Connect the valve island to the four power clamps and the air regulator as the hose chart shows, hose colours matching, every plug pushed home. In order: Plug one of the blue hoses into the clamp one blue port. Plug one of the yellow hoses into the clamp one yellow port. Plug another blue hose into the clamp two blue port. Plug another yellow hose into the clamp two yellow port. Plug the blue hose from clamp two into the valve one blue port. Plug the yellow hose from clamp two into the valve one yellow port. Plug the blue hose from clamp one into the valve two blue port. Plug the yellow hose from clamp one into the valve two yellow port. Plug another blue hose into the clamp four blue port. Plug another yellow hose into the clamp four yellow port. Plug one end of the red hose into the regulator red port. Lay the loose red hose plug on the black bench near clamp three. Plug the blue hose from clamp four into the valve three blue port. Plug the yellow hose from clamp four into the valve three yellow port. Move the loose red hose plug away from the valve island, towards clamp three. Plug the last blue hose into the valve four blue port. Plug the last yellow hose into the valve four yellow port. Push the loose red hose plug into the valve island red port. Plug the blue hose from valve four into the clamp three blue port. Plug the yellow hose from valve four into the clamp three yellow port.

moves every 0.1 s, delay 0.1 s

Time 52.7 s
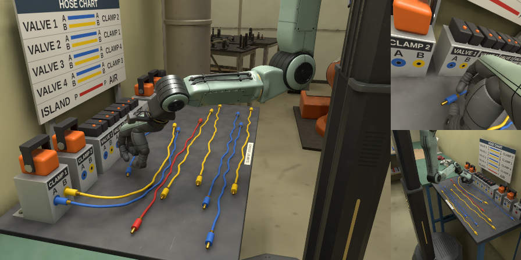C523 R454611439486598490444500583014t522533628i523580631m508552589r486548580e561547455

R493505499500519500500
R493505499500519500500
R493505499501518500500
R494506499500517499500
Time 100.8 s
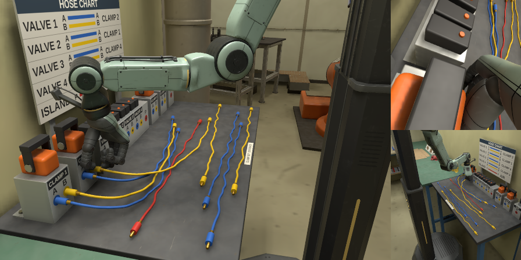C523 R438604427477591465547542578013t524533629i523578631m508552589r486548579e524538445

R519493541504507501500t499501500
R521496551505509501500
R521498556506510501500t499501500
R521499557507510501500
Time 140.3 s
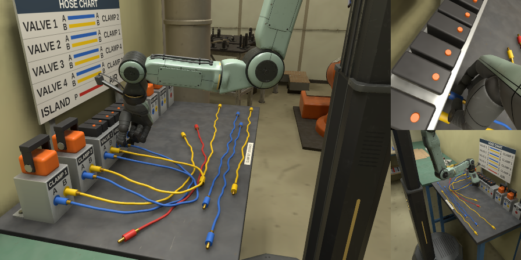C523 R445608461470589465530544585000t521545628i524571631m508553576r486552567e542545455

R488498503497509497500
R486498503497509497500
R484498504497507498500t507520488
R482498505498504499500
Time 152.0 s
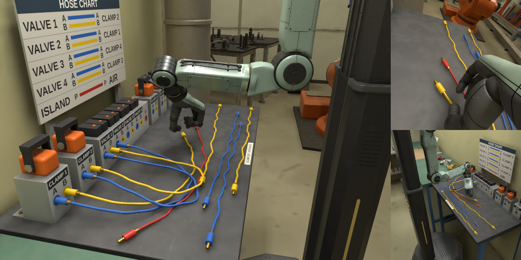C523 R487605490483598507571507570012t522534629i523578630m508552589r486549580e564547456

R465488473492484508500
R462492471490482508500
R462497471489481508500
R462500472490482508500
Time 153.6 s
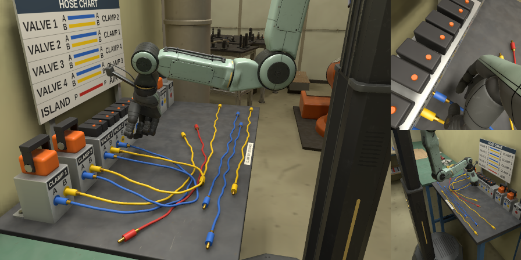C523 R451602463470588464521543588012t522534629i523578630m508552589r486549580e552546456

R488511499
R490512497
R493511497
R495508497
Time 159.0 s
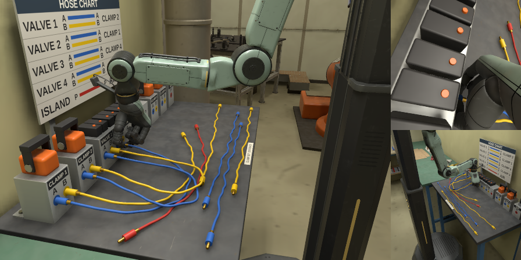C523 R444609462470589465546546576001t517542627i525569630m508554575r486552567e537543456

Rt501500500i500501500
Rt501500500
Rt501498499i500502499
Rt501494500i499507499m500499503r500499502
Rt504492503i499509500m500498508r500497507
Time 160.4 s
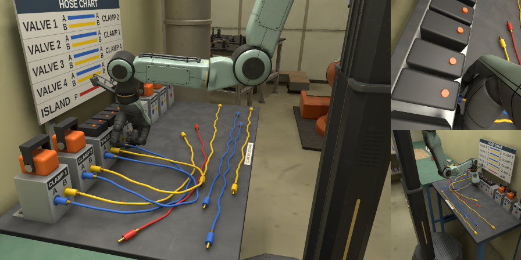C523 R445608462470589465546546576012t522535629i523578631m508552589r486549579e538544456

R521484511503503499500
R528487518506505497500
R536491524509507495500
R541494528511509494500
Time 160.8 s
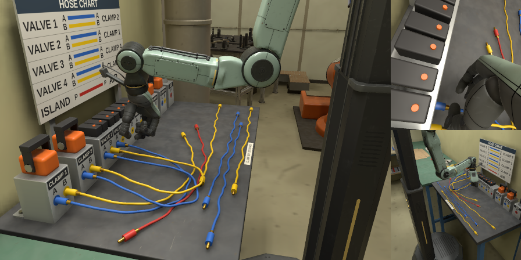C523 R455602468471591472551540576012t522535629i523578631m508552589r486549579e547545456

R544497530512511494500
R545499530513512493500
R545504530513512492500
R543510529513511492500
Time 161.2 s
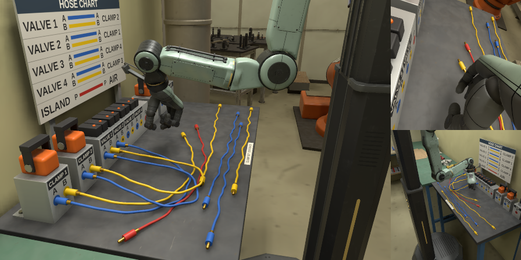C523 R475601482477597493566521572012t522535629i523578631m508552589r486549579e558547456

R538515526511509493500
R532516522509507494500
R526515518506506495500
R519513513505504496500
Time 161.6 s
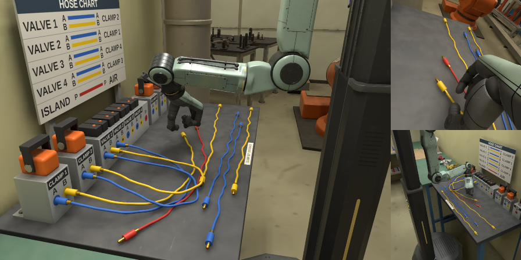C523 R491607494486599510576504565012t522535629i523578631m508552589r486549579e564547456

R511508507503502498500
hold
hold
R495505506501501499500
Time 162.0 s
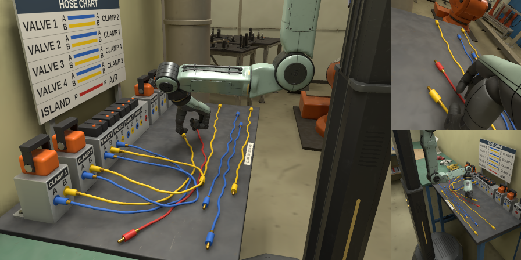C523 R495610496489598513578501562012t522535629i523578631m508552589r486549579e565547456

R491510511
R489512513500501500500
R490513513
R493512509
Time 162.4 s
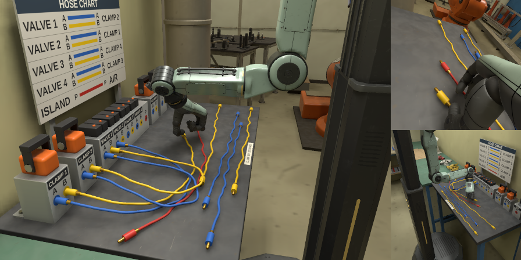C523 R491615502490599514579500561012t522535629i523578631m508552589r486549579e559547457

R497511504
R499511501
R500510500
R500505500
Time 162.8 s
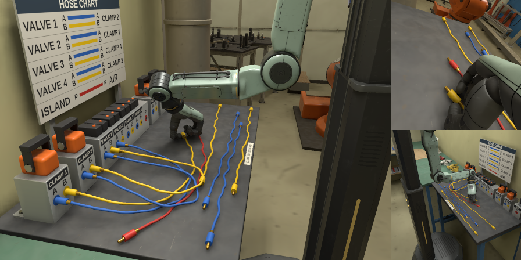C523 R490619503490598514579500561011t522535628i523578630m508552589r486549579e557547457

R500504500t500501501i500499501
Rt500504501i500496501
hold
Ri501496501
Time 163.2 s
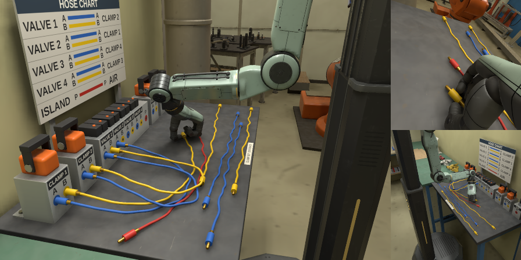C523 R490619503489598514579500561007t522537628i524575630m508552589r486549579e557547457

Ri500495501
Rt500502501
Rt500501499i500497498
Rt502510495i502490494m500500497r500500497
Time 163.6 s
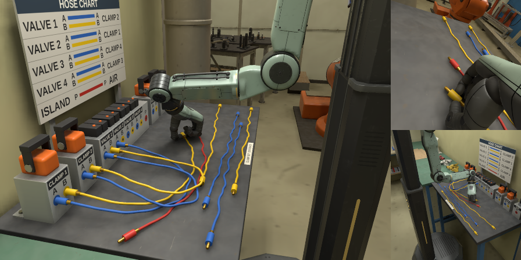C523 R490619503489598514579500561004t522539628i524572631m508552589r486549579e557547457

Rt503518491i504483490m500500496
Rt503520491i504482490r500500496
Rt503520491i504482491m500500496r500500497
Rt503520491m500500496r500500497
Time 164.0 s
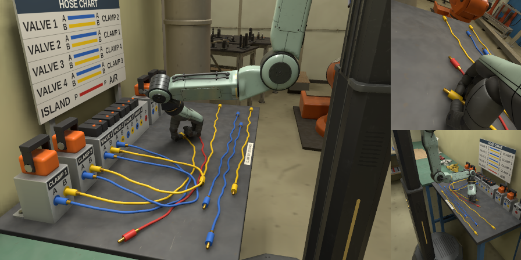C523 R490620503489598514579500561000t522541626i525568628m508552585r486549575e557547457

Rt503520491m500500496r500500497
Ri504482490m500500496r500501497
hold
R501501500m500500496r500501497
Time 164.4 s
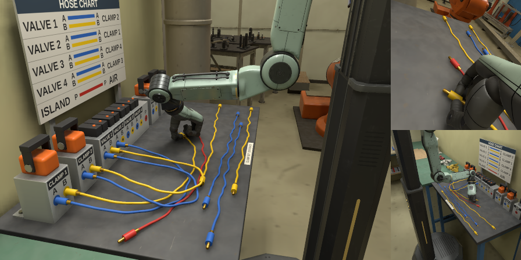C523 R490620503489598514579500561000t522541626i525568629m508552580r486549572e557547457

R501493499
R499483497499499500500m500501498r500501497
R492474490498494502500t504517492i503485492m500501498
R485470482497489505500t504513494i502489494r500501498
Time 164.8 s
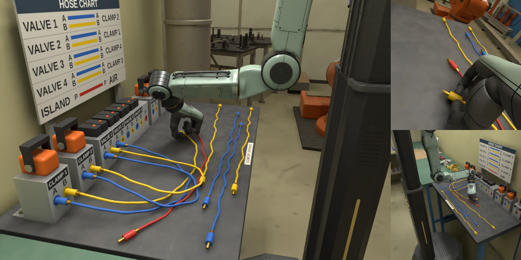C523 R489615502489599513578501563000t520542627i525568629m508553577r486550569e559547457

R480471476495486506500t505514493i503488493m500501498r500501498
R478475473494484506500t505516492i503486492m500501500r500501499
R478482474493481507500t505519490i503483490
R479490475491479508500t505520489i500482488
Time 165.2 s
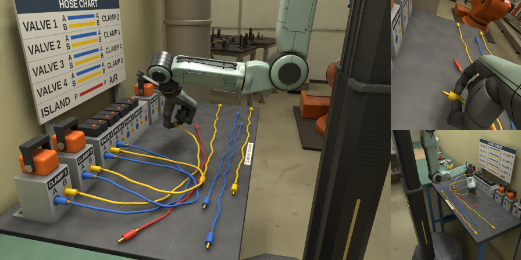C523 R478602489477597499558514580000t520543627i529568630m508554575r486552567e563547456

R479498474490478507500i499482488
R477503472490478507500t507522489i503479488
R475508471489479506500
R475512472490481505500
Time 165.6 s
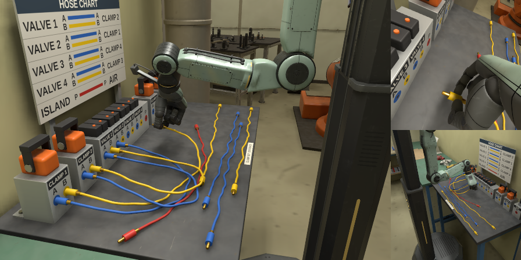C523 R468603476472593476527532591000t520542627i525568630m508554576r486552567e566547456

R479512478492485504500
R482510486493489503500
R484508494496494502500
R484506500
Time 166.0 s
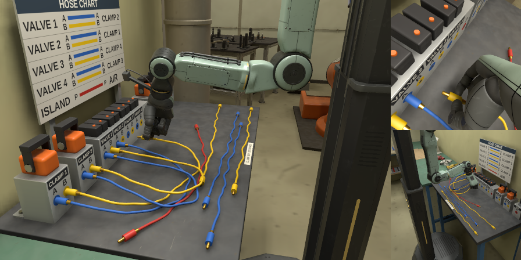C523 R460607468474589463509541591000t520542628i525568630m508554576r486552567e562547456

R484505503
R486505503
R492503502t507521488i504481488
R497500501t507517491i503485491m500500499r500501499
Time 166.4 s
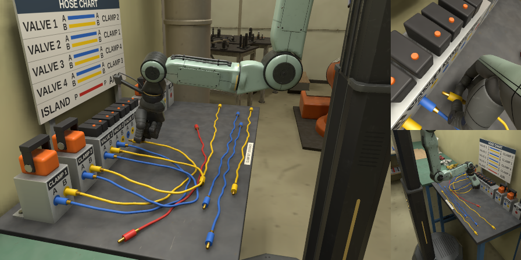C523 R454609469473589462509541591000t520542628i525568630m508554576r486552567e556547456

Rt506513494i502489494
Rt506510496i501491495
hold
Rr500499501
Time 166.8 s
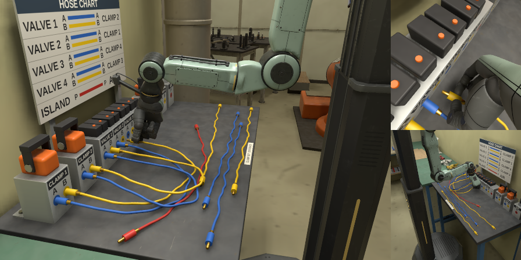C523 R454609470473589463509541591001t523541628i524569631m508554575r486553566e556547456

hold
hold
R500500500499502498500
R500499500499506496500
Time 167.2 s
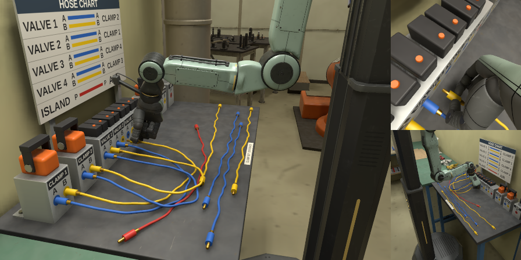C523 R454609469474589462511542590001t523541628i524569631m508554575r486552567e556547456

R499499500499508496500
R498499500498507495500
R499500500498507495500
R499499500499507495500
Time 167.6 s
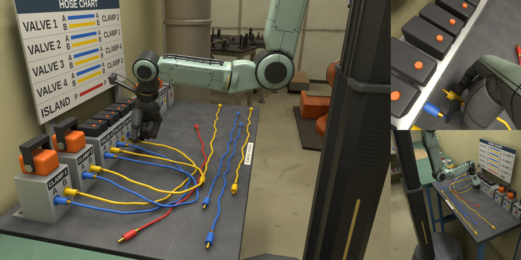C523 R453609470475590463524542587001t523541628i524569631m508554575r486552567e550546457

R500499499499504497500
hold
R500500500
hold
hold
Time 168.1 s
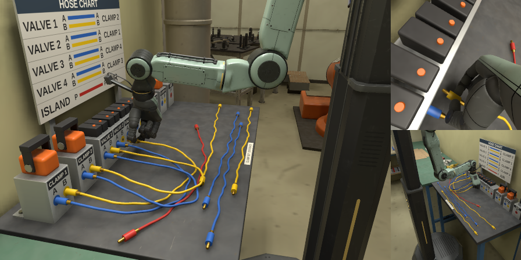C523 R453609469476590463528542586001t524541628i524569631m508554575r486552567e548546457

hold
R500500500501496502500
R501500501502491505500
R501500501502490507500t502512494i502489494m500500501
R501499501502490507500
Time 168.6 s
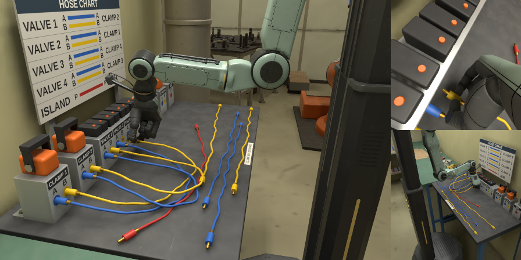C523 R453609470475589463516542589001t523541628i524569631m508554575r486552567e553546457

R501499500501494504500t502515493i503487493
Rt503517492i503485491
Rt503516492
Rt503511495i500489493m500500499r500501499
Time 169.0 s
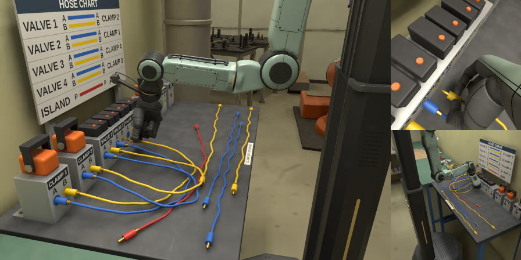C523 R453608470474589462510542590000t522543628i529568631m508554576r486552567e556547457

R500500500t503510496i498489494
Rr499500500
Ri500490495m500500501r500500501
hold
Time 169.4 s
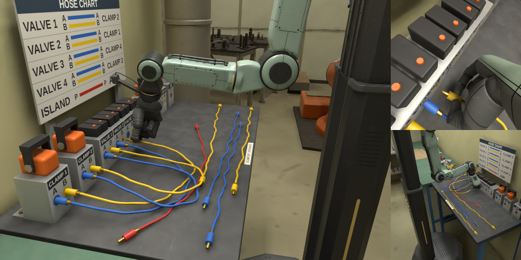C523 R453608470474589462510542590001t522542628i525569631m508554575r486552566e555547457

R500500500500502498500
R500500500499505495500
R500500499498507494500
R500500499498508493500
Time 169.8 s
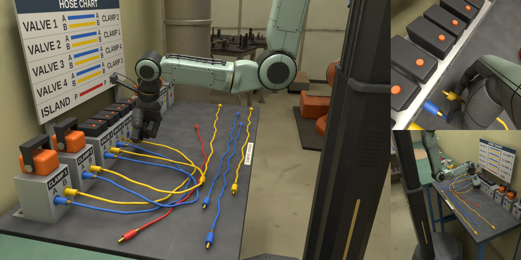C523 R454608470476590462519542589001t522542628i525569631m508554576r486552567e552546457

R500500499498508493500
R500500499498508493500t504512495i501489494r500499500
R500500500499505495500t504511495i501490494
R500500500500502498500
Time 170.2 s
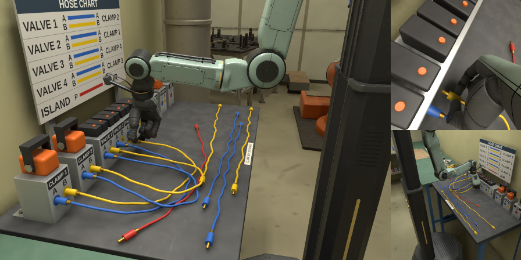C523 R454609469480591463531542585001t522542628i524569631m508554576r486552567e545545457

hold
Ri502490495
R500499500
hold
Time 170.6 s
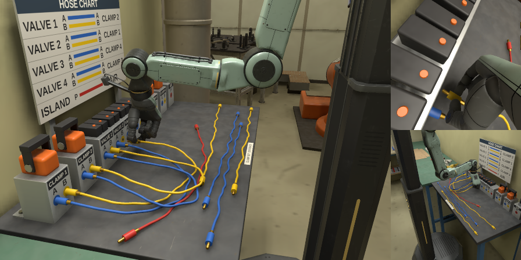C523 R454609469480591463532542585001t523542628i524569631m508554576r486552567e545545457

R499500500500496503500
R498500501502493507500
R497499501503492509500i502489494
R497499501502491509500
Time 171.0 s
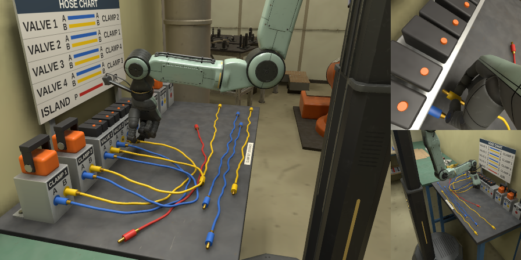C523 R453608470476590463521542588001t523542628i524569631m508554576r486552567e550546457

R497500501
R496500501500499502500t503513494i503488493
R494500501
R495500501t502511495i501490494
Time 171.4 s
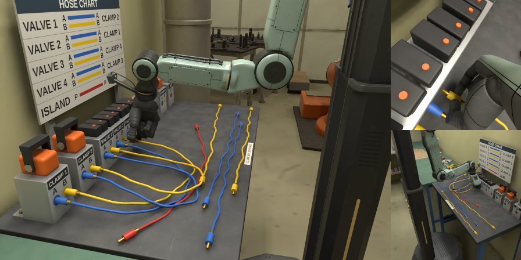C523 R451608470474589462515542589001t523542628i526569631m508554576r486552567e551546457

R496500501
R496499502t504512495i501488494
Rt505514493i503487493
Rt505516492i503485491
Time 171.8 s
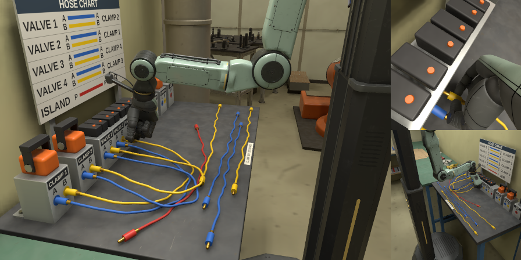C523 R450608470474589462515542589000t522542628i525569631m508554576r486552567e550546457

Rt505518490i503482489
Rt505520489i502480487
Rt506522488i502478485
R499500499i505479486
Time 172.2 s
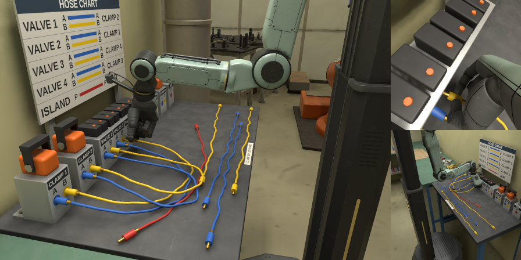C523 R450608471474589462515542589000t521543628i524569630m508554576r486552567e550546457

R503500499
R507500499
R509501499t505520489i504481488
R507501499t505516492i503484491m500500499r500501499
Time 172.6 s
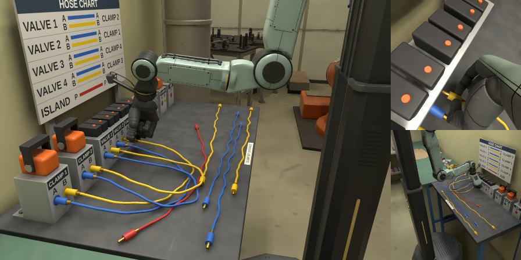C523 R452608470473589462515542589000t522543628i524569630m508554576r486552567e553546457

R503500500t504511495i502488494m500501498r500501498
Rt504509496i501490494m500500498r500501499
R499500500500500499500i500489494m499500500
R500500500i502490495m500499501r500500501
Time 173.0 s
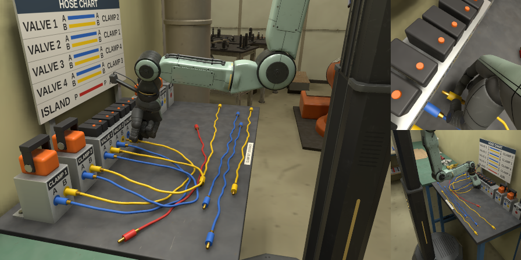C523 R453608470474589462515542589001t523542628i524569631m508555574r486553566e553546457

hold
hold
hold
hold
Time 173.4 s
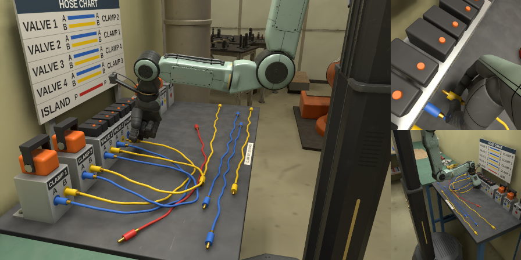C523 R453608470474589462515542589001t523542628i524569631m508554575r486553567e553546457

R500500499500501500500
R501499498500503500500
hold
hold
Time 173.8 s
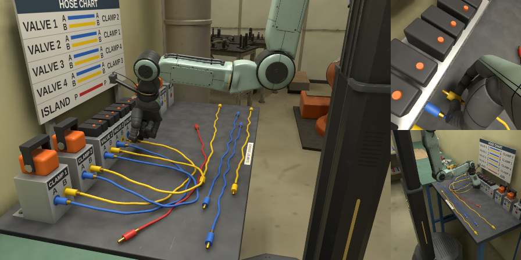C523 R453608470473589463518542589001t523542628i524569631m508554575r486553567e553546457

hold
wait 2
R498499500500499500500
R496499501
R495500501
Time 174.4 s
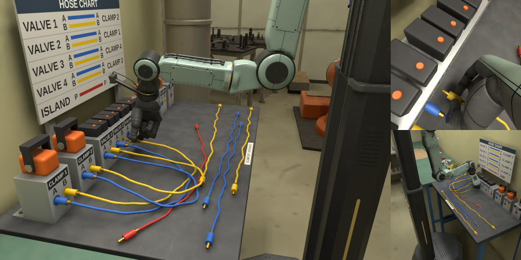C523 R452608470473589463517542589001t523542628i524569631m508554575r486553567e552546457

R495500501
R495500501
R496500501
R496500501
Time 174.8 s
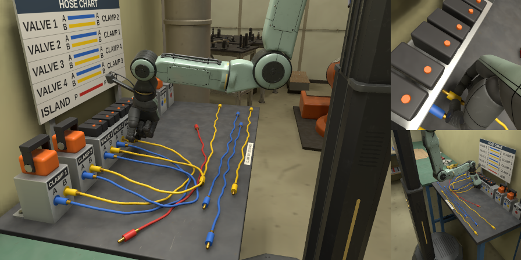C523 R450608470474589463517542589001t523542628i524569631m508554575r486553567e550546457

R497500501
R498499501
hold
Rt502513495i502487493m500500501r500499501
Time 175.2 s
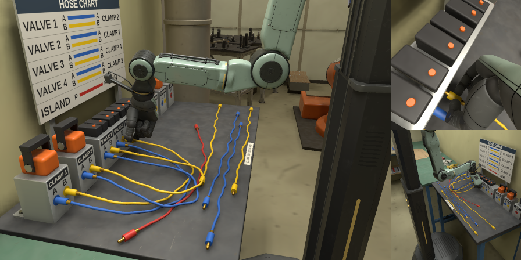C523 R449608471474589463517542589001t523542628i524569631m508554575r486553567e549546457

Rt503515493i503485491
Rt503518491i504482489
R496500501499504499500t504520489i505480487
R493500501497509496500t504522488i505479486
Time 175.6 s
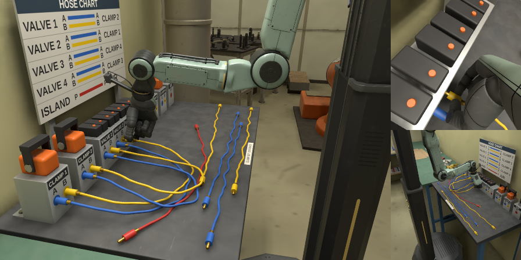C523 R449608471473589463518542589000t523542628i524568631m508554576r486552568e548546457

R491499501497512495500
R489499502497512495500
R489499502496511495500t506522488
R487498502496511496500
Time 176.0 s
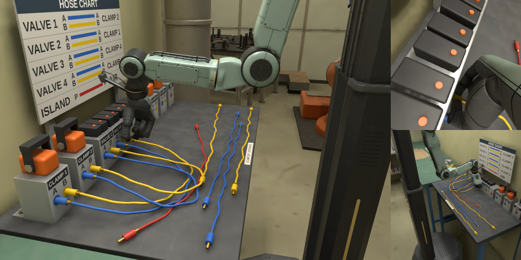C523 R447608471474589463538545581000t519543628i524568631m508554576r486552568e540544458

R486498503498508497500t506521488
R484498504499505498500
hold
hold
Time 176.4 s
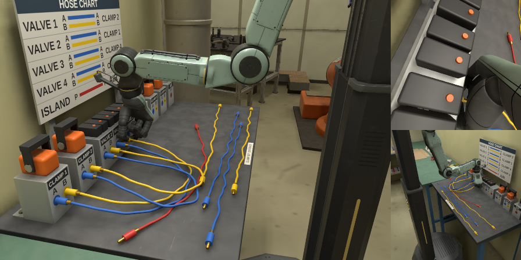C523 R445608471474589463546545576000t516544627i524569631m508554576r486552568e535543459

hold
R497499500
R504500499
R505500499
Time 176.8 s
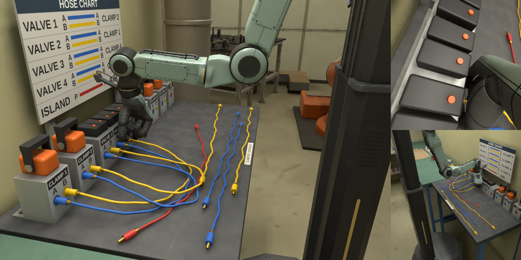C523 R446608471473589463546546576000t517543628i524568631m508554576r486552568e537543458

hold
hold
Rt503511495i502489494
Rt499500500i500499500
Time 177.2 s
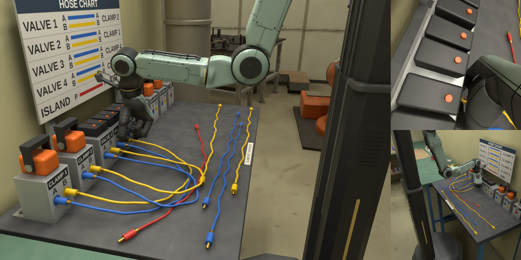C523 R446608471473589463546545576000t518543628i524568631m508554576r486552568e537543458

Ri500501500
Rt500499500
Ri500501499
Rt501499499
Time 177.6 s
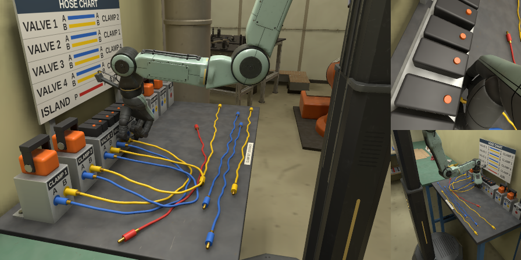C523 R447608471473589463546545576002t517541628i524570631m508554576r486552568e537543458

Rt500495500i499505500m500500501r500500501
Rt503491502i499510500m500499506r500498505
Rt504493501m500498509r500499506
Rt504498500i500504500m500498509r500499506
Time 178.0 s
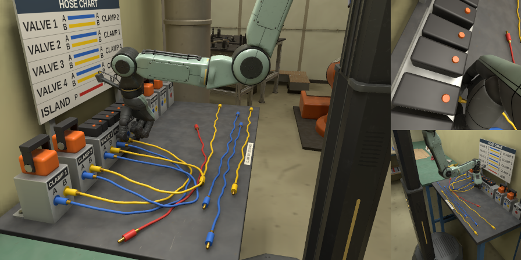C523 R447608471473589463546545576013t520533629i523579631m508553581r486550572e537543458

Rm500500507r500499506
Ri500498500m500501505r500499505
Ri500499500r500499504
hold
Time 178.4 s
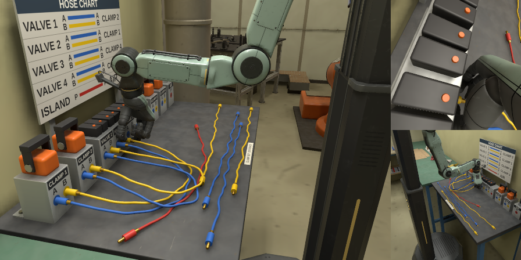C523 R447608471473589463546545576012t522534628i523578631m508553589r486549578e537543458

hold
R506491503r500500501
R512483505501500499500t501503499i501496498m500500499r500500499
R521484501505497498500t501509497i501491496m500500496r500500497
